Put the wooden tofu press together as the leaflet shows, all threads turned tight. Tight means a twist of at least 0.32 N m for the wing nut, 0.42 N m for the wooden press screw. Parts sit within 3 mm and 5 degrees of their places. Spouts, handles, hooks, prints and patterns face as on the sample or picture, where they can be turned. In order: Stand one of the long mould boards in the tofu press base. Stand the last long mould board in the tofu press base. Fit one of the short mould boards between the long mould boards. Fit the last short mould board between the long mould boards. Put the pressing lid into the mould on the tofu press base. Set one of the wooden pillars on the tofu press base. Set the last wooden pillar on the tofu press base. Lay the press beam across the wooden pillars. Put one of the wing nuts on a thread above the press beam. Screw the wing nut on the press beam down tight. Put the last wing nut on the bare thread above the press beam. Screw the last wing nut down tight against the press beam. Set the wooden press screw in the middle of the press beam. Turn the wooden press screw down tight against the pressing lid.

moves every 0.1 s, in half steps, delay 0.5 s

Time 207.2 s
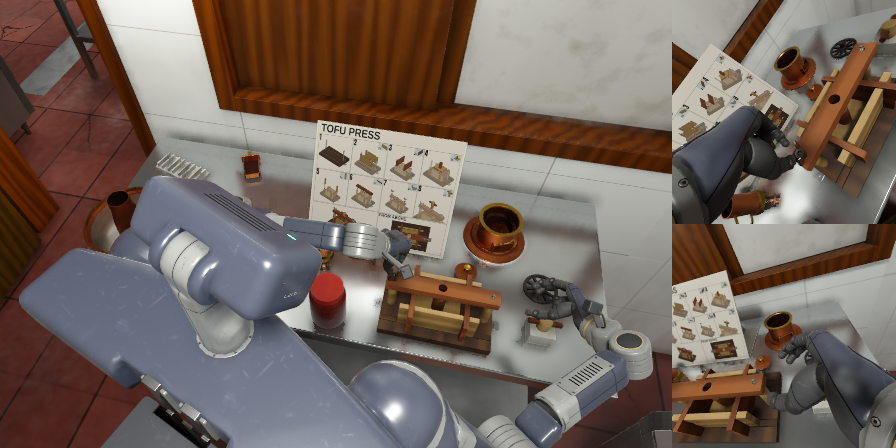C552 R608745386433564537548500588053t514512624i524581626m506581625r490540566l478539559e568724300 L530749411500600500434500425005t515468625i515439626m506456574r490460566l478461560e437709414

L497510498502456501500
L497520498500460500500
L497524498500464500500
L497522498500472500500
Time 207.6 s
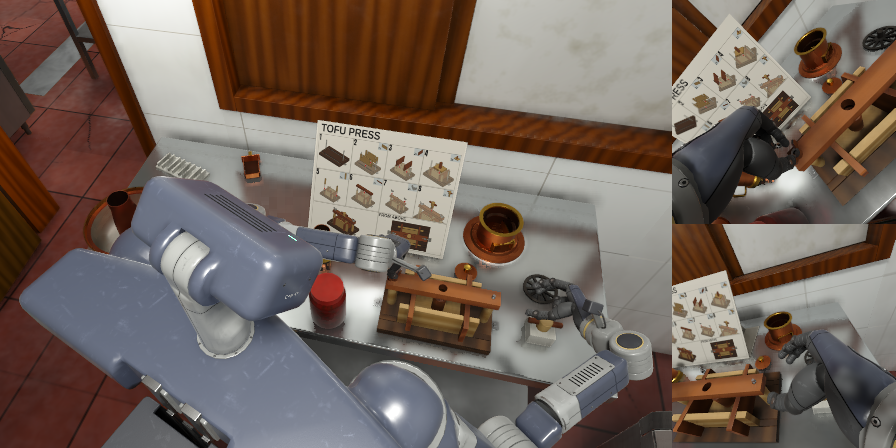C552 R608745386433564537548500588053t514512624i524581626m506581625r490540566l478539559e568724300 L531751410500600500462500408005t515468625i515439626m506456574r490460566l478461560e447711410

L498514499500506500500e496498502
L498506499500544500500e462496522
L496500500500562500500
L496500500500564500500t500500499
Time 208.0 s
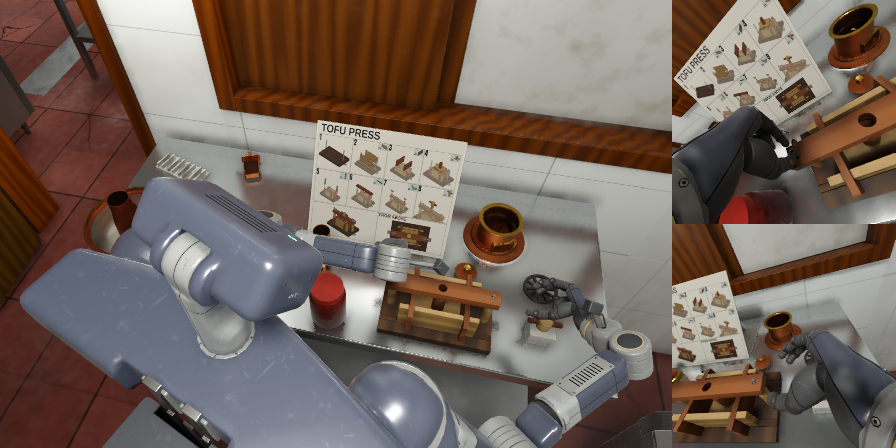C552 R608745386433564537548500588053t514512624i524581626m506581625r490540566l478539559e568724300 L531754410500600500490500401005t515468625i515439626m506456574r490460566l478461560e453713407

L496500500500564500500e441492526
L497498498498564499500
L498498499498564499500t496498499
L499498497499564497500t493498500i500503499e449482521
